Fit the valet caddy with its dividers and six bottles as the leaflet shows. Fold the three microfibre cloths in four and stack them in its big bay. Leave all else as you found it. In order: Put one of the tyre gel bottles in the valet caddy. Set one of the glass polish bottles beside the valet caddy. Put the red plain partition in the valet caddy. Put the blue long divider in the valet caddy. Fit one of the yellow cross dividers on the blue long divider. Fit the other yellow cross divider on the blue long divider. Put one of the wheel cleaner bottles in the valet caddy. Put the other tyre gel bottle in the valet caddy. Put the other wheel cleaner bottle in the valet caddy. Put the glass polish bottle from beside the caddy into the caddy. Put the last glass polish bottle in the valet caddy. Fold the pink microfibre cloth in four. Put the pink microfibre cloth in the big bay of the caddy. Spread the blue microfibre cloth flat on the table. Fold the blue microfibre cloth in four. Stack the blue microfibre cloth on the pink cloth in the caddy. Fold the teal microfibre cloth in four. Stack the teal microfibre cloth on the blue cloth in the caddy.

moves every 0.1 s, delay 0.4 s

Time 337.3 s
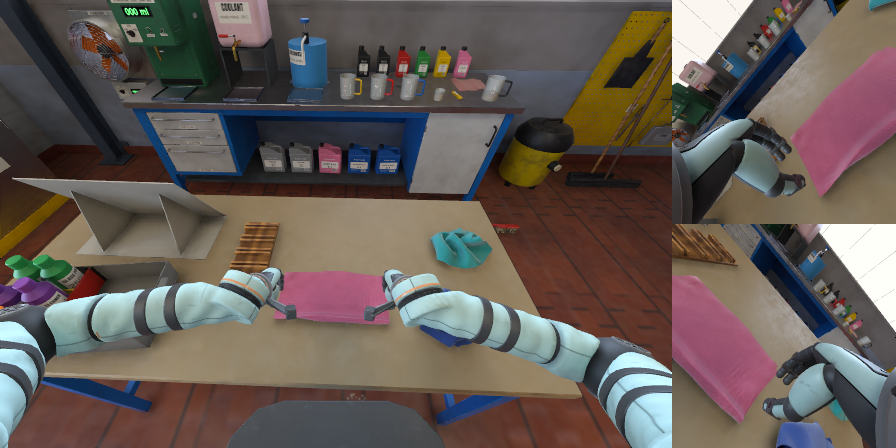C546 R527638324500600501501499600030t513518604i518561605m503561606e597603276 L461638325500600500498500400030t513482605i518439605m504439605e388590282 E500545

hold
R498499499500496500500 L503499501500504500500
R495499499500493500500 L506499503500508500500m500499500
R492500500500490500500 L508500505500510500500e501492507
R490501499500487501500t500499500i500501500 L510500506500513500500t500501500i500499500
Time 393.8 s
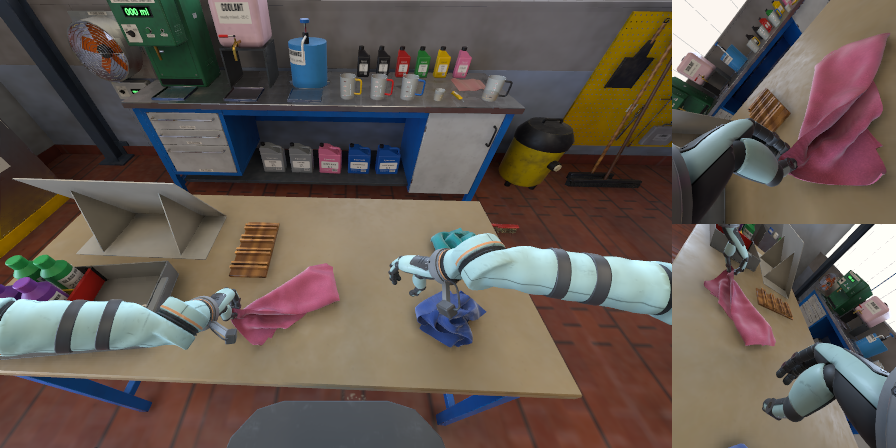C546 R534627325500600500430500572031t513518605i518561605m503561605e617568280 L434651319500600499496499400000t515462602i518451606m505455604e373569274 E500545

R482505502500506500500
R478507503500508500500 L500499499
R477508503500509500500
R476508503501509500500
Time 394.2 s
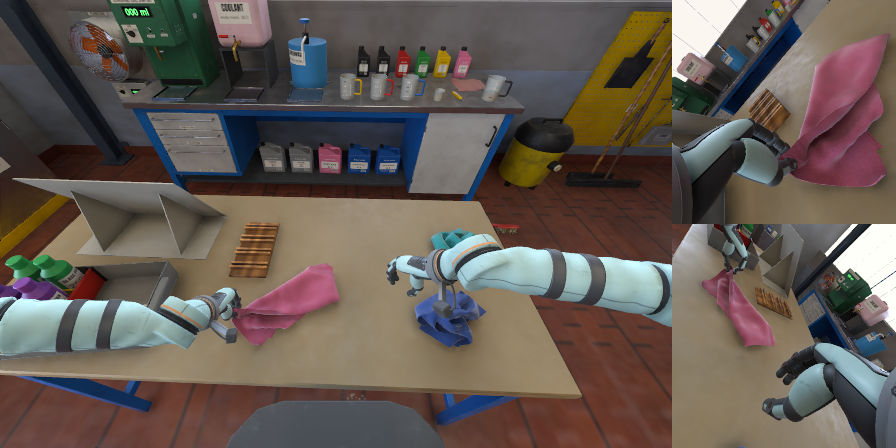C546 R531628325500600500433500574031t513518605i518561605m503561605e615571281 L434651319500600499496499400000t515462602i518451606m505455604e372569274 E500545

R475508503501509500500
R475509504500509500500i500501500m500501500
R475509504500509500500
R476508503501509500500
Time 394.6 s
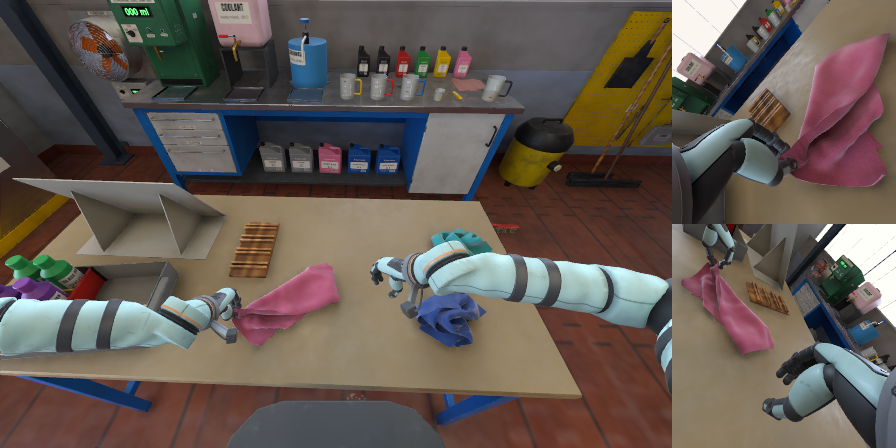C546 R521632327500600500443500582031t513518605i518560605m503561605e606580287 L434651319500600499496499400000t515462602i518451606m505455604e373569274 E500545

R476508503501509500500
R476508503500509500500t500499500
R476509503500508500500
R478511503501508500500e472512506
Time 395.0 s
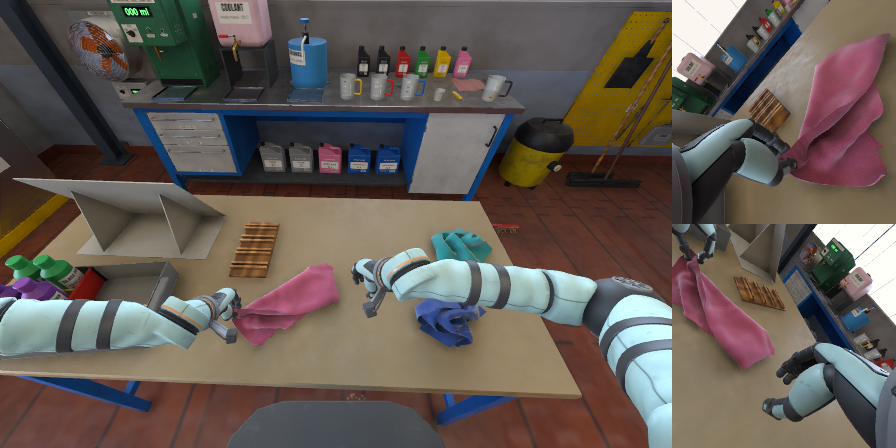C546 R510636329500600500455500589031t513518605i518561605m503562605e594589292 L434651319500600499496499400000t515462602i518451606m505455604e373569274 E500545

R483516503501506500500
R488521502500503500500
R493524501
R497524501
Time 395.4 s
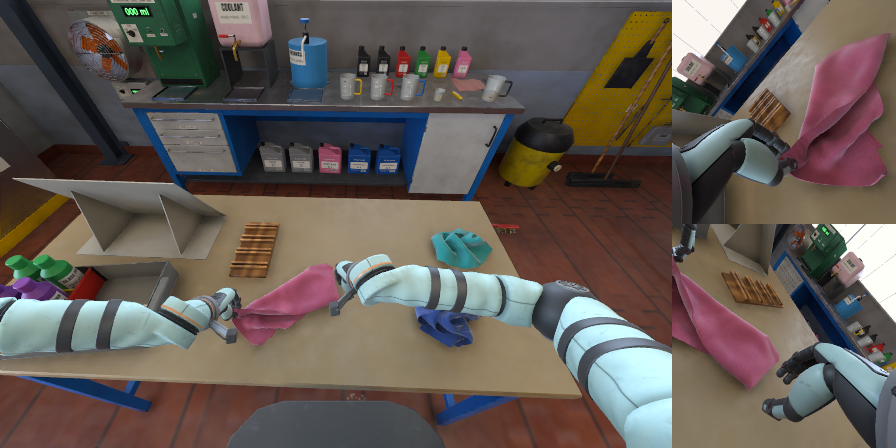C546 R501640330500600499466501594032t513517605i518561605m503562605e584595294 L434651319500600499496499400000t515462602i518451606m505455604e373569274 E500545

R498522500
R498519500
R498514500
R500510500
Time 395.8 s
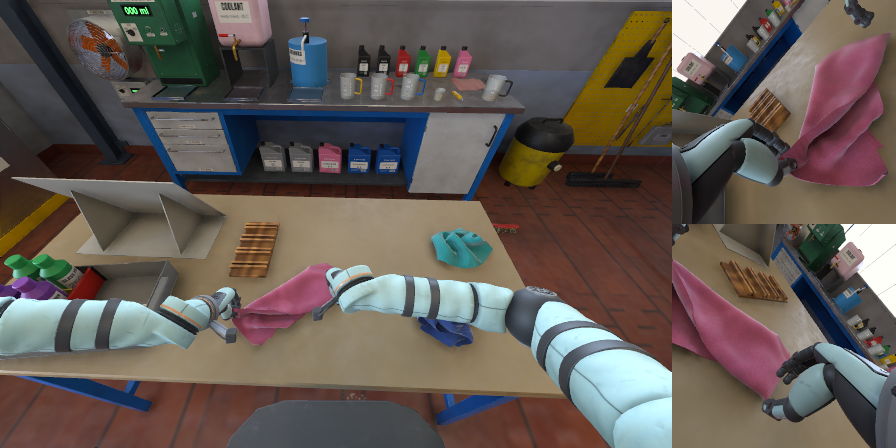C546 R495650332501600499470501595032t513517605i518561605m503562605e576599294 L434651319500600499496499400000t515462602i518451606m505455604e373569274 E500545

R500505499
hold
hold
hold
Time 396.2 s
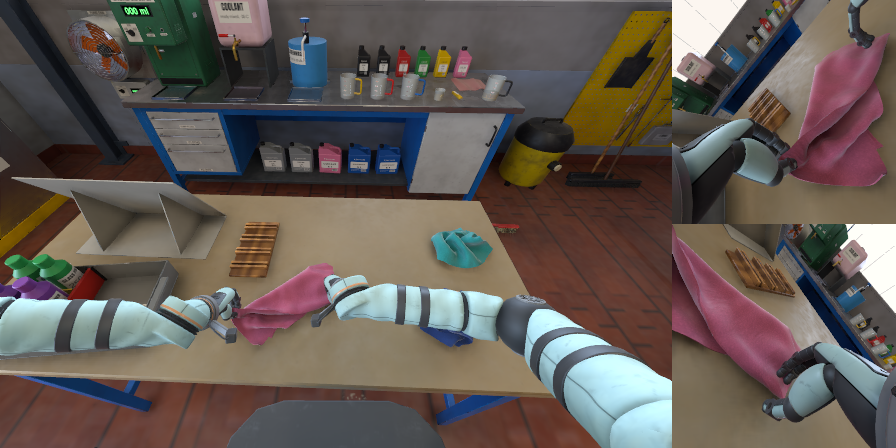C546 R494659332500600499470501595032t513517605i518561605m503562605e573602292 L434651319500600499496499400000t515462602i518451606m505455603e373569274 E500545

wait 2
R503498500e501497502
Re501497502
hold
R501499499
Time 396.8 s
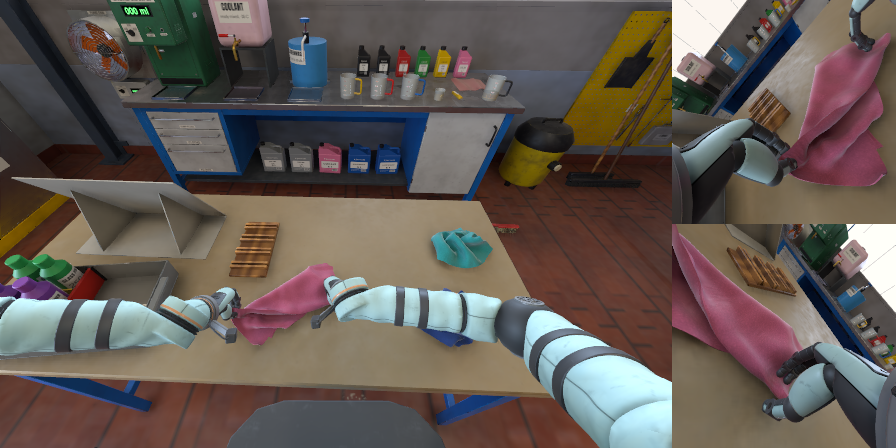C546 R494660332500600499470501595032t513517605i518561605m503562605e573603292 L434651319500600499496499400000t515463602i518451606m505455603e373569274 E500545

hold
Rt500502500i500498500m500498500
R501499499t500507499i500496499m500498499
R501500499t500502500i500498500m500498500
Rt500505499i500497499m500498499
Rt501516496i499489498m500494499
Rt500501500i500499500m500499500
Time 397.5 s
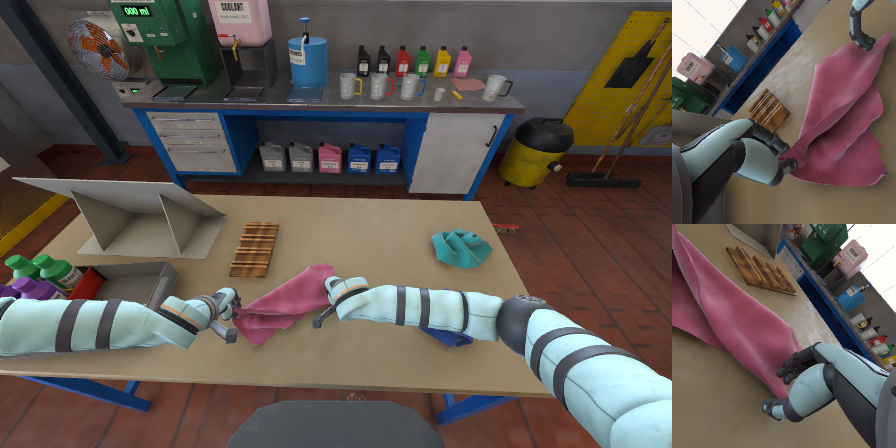C546 R495660332500600499470501595032t513517605i518561605m503561605e573602292 L434651319500600499496499400000t515463602i518451606m505455603e373569274 E500545

Rt501511497i500493498m500496499
Rt500505499i500497499
Rt501508498i500495499m500496499
Rt501513495i500491497m500494498
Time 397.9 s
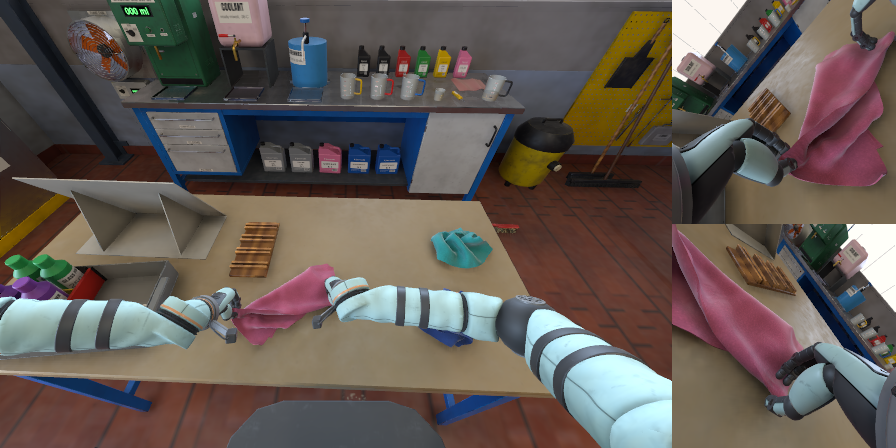C546 R495660332500600499470501595014t513528603i517553604m503557604e573603292 L434651319500600499496499400000t515463602i518451605m505455603e373569274 E500545

Rt502518492i499487496m501492498
Rt503520490i499485494m501491497
Rt503520489i499484493m500493498
Rt503522487i500482492m500493498
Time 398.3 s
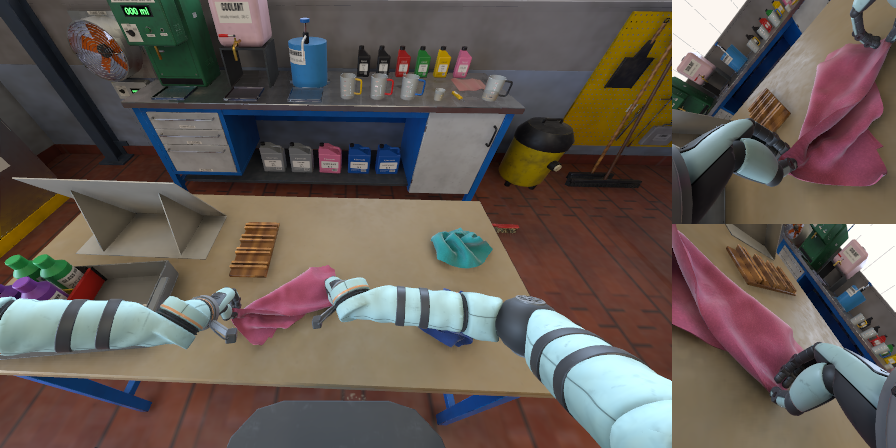C546 R495660332500600499470501595006t513533602i517550603m503554604e573603292 L434651319500600499496499400000t515463602i518451605m505455603e373569274 E500545

Rt504523486i500481491m500492497
Rt504525486i501480491m501492497
Rt504525485i500479490m501492497
Rt503526485
